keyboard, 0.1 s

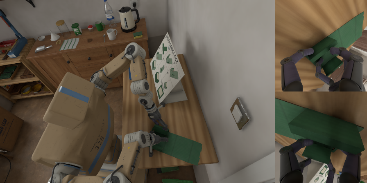R -19 914 335, 31 89 34, -94 24 25, 37, tips 0 -29 130, 0 25 129. L -1 885 391, 28 90 -33, 59 -43 -69, 41, tips 0 30 130, 0 -27 130. Base. Camera 922, -13 79 60, 99 16 0

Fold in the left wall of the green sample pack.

R> w2 q1 j1 z7 index 0 1 1 L> q1
